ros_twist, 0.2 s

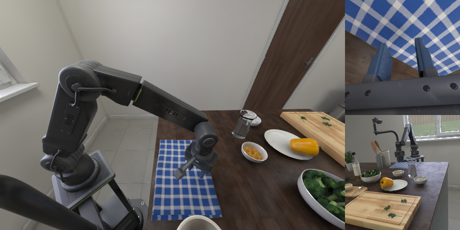R 318 -350 67, 0 0 -100, -8 100 0, 38. Camera 83 -440 492, 59 55 -59, 69 -73 0

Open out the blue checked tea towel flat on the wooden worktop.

twist: {linear: {x: -0.002, y: -0.060, z: 0.000}, angular: {x: -0.02, y: 0.03, z: 1.34}}
gripper: {position: 0.038}
